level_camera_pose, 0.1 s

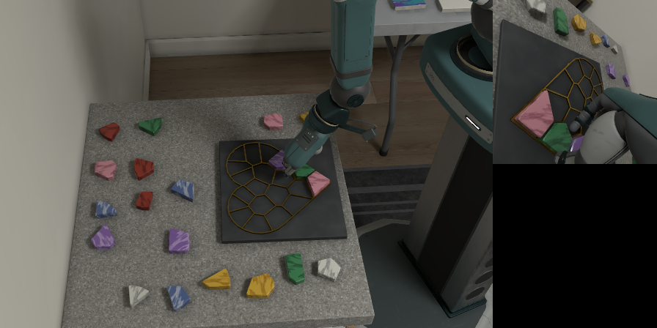R 113 1023 847, -5 93 37, -75 21 -63, 21, tips 15 21 124, 16 70 125, 6 45 62. Base. Camera 1063, 0 77 64, 100 0 0
R528756462495593537425521437021t500500500i500500500m500500500 B500500500

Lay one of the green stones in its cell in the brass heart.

R528752462495593537425521437036t500490500i500510500m500499506
